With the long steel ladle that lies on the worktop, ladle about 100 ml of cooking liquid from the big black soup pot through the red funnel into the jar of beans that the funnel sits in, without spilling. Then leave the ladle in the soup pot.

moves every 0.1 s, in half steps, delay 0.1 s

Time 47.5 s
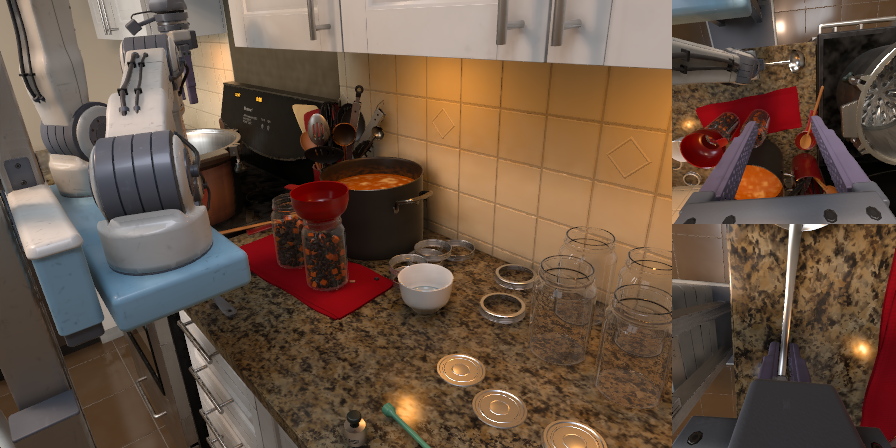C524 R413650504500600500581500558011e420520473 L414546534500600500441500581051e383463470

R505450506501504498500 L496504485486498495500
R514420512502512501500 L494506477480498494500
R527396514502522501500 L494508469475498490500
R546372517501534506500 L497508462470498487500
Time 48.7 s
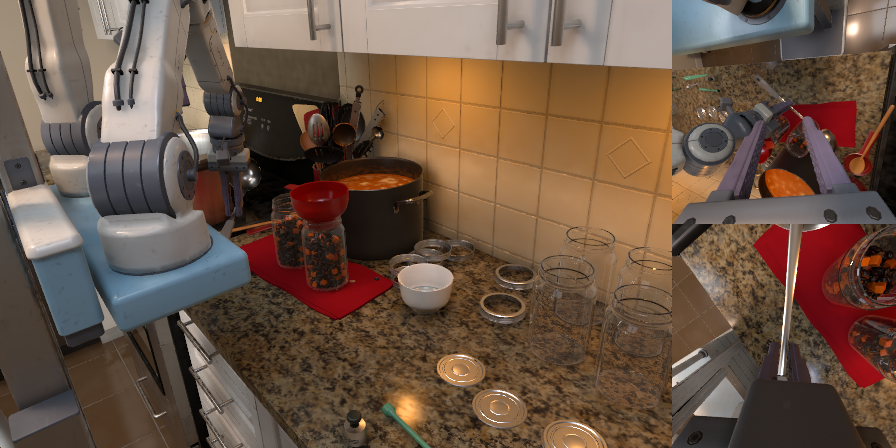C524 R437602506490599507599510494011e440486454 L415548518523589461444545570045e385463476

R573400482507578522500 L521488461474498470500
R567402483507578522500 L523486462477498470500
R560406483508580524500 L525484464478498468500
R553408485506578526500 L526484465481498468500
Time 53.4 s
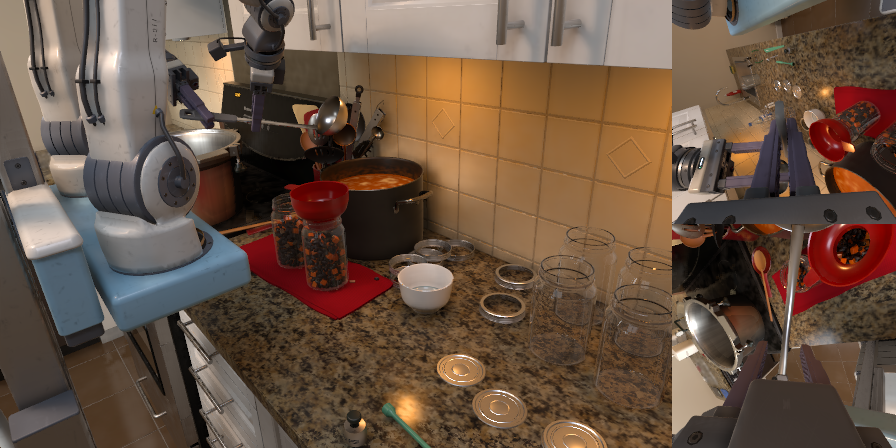C524 R456553502472583549506552415040e446465413 L435551493559555441471583548007e386464480

R555446458501494491500
R595438431500490483500 L503498499
R627442409496486473500 L509496504498496499500
R650456389494484467500 L525496510496486502500
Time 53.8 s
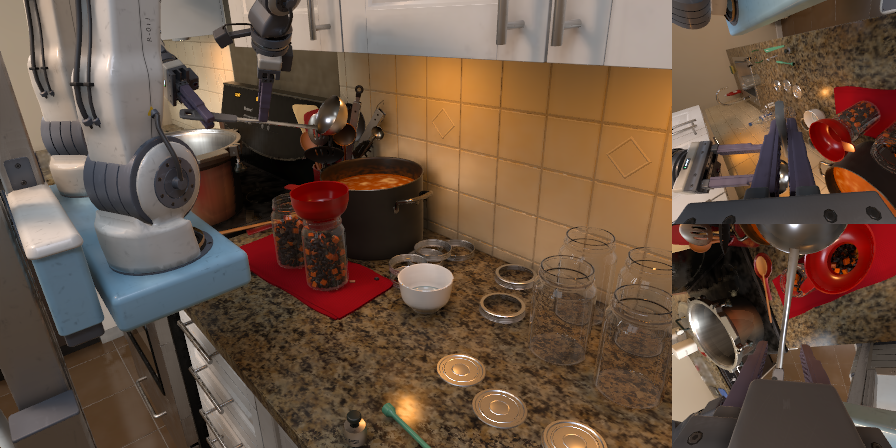C524 R463546497474583549510552415040e445464408 L435551493559555441471583548007e386464480

R660470374489482463500 L543496519492476504500
R659482361484480463500 L568494532486460507500
R652492351480480465500 L590490542477448509500
R644498341476480467500 L610488548469436510500
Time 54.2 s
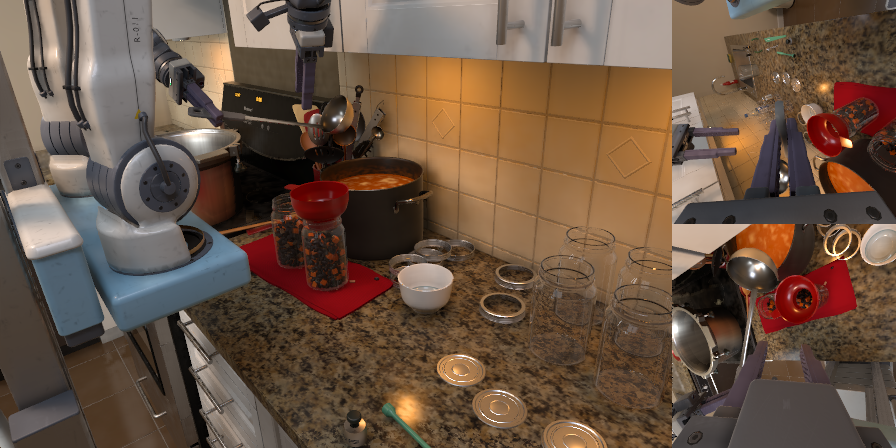C524 R486540479485589543526546415040e444463402 L441550495564555446465583542007e386464480

R633500332474480470500 L621486550462430510500
R621502321472480474500 L622484549454426510500
R610504313470480477500 L618484544447426510500
R594504305468480483500 L609484535443426510500
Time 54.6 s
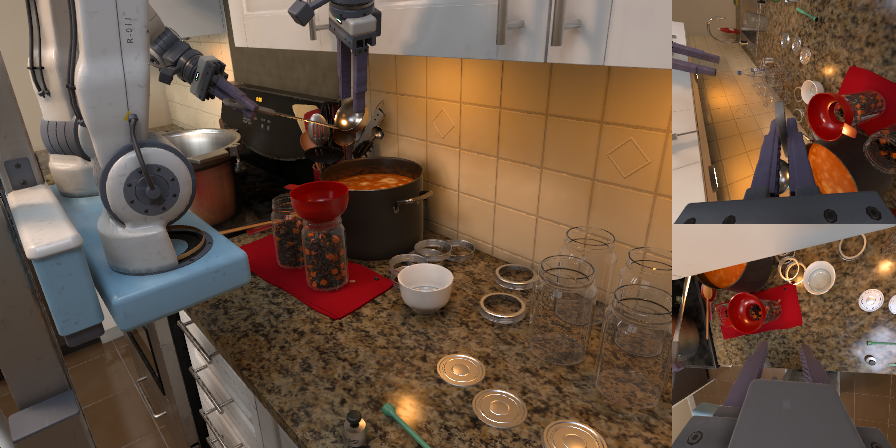C524 R509540450497596529543528414040e446464400 L461548504578551463448585506007e388464481

R580504300466480486500 L600488527438428509500
R563504301467480492500 L590492517438432509500
R546502307467482495500 L580498511439438507500
R531502330472484498500 L564500502447448507500
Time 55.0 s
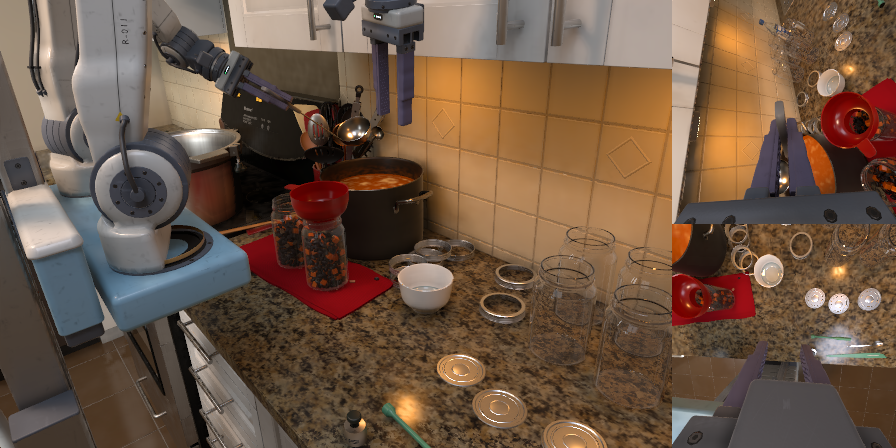C524 R520540423501599515552512416040e448464399 L475547507585547477448578465007e390464480

R518500360477488501500 L549504499455458506500
R509500402484492502500 L531502497469472503500
R504500440 L518502498482482502500
R501500470494498501500 L508500498
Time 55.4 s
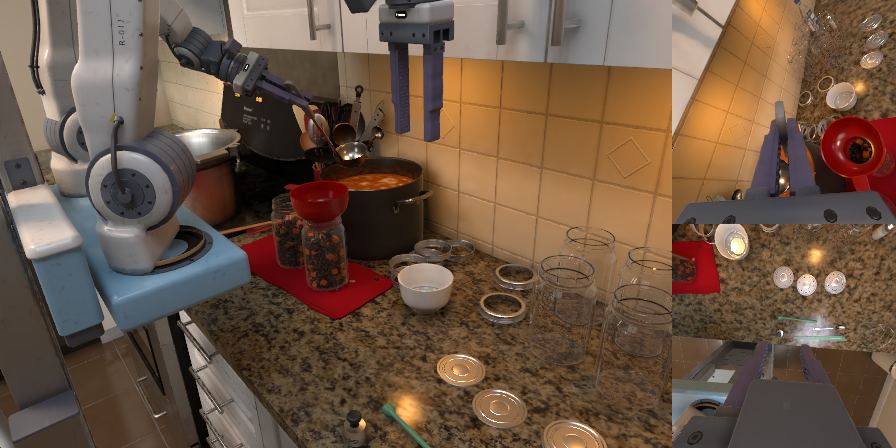C524 R523540400501600503558502419040e450464397 L484547507588546487457562434007e392464480

hold
hold
hold
L500498500501500498500
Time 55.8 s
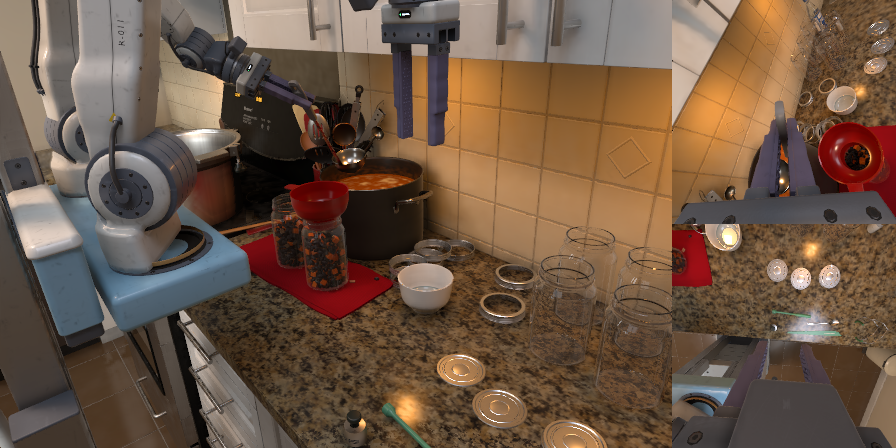C524 R523540396500600501559500419040e451464397 L485547507588547488459559430007e392464480

hold
hold
hold
L501504503
L502510504
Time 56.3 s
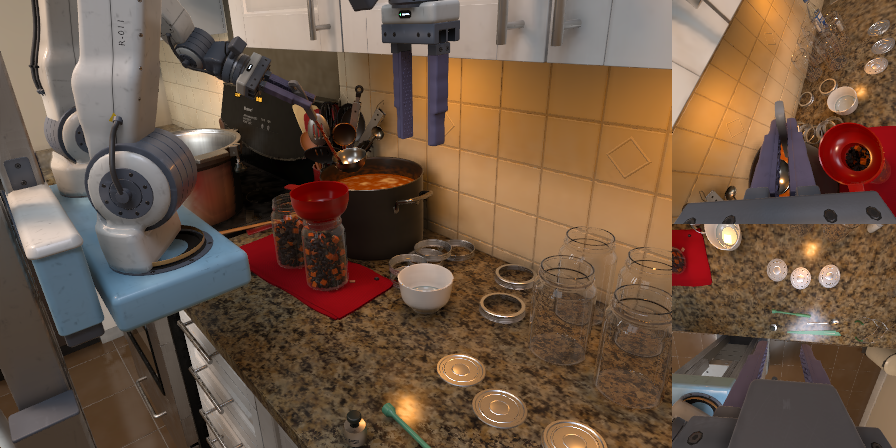C524 R523540396500600500559500419040e451464397 L485547507588546488460559430007e392464480

L506526509504500498500
L511542512
L515560517505500496500
L519568522504500498500
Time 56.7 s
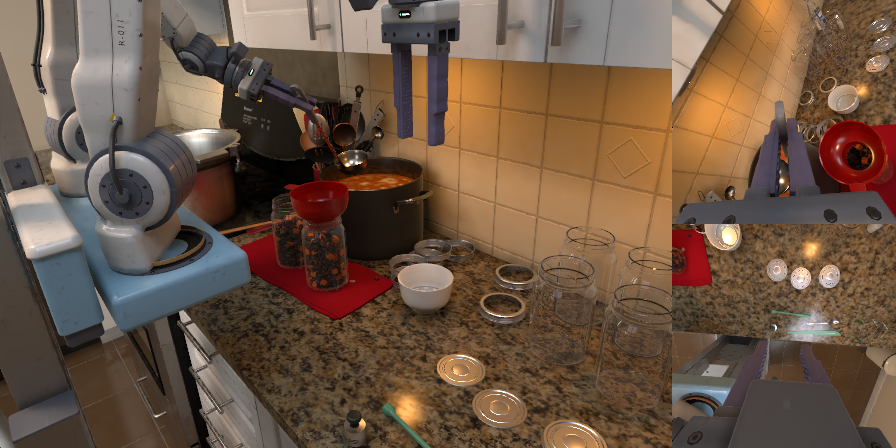C524 R523540396500600500559500419040e451464397 L486551508588545489460561431007e398465485

L519574525504500498500
L519574525506500499500
L518576527
L520574528502500501500
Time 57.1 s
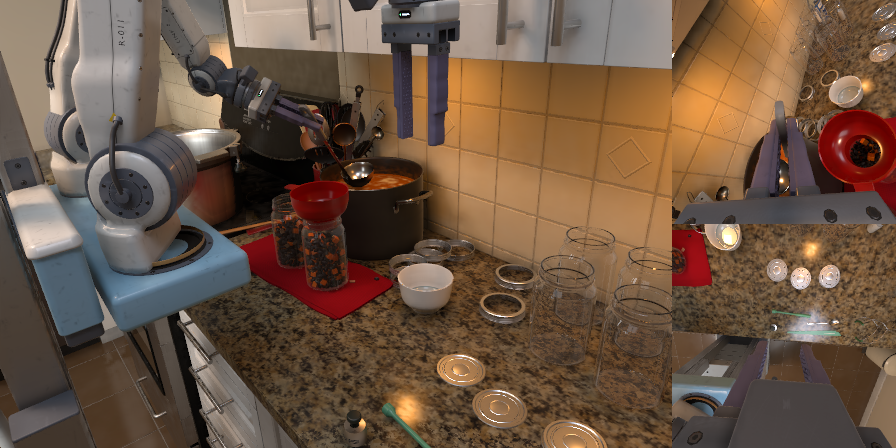C524 R523540396500600500559500419040e451464397 L489563512589545490461562432007e408471495

L520574528497500501500
L520568528495500504500
L516558526492498504500
L513546523492498504500
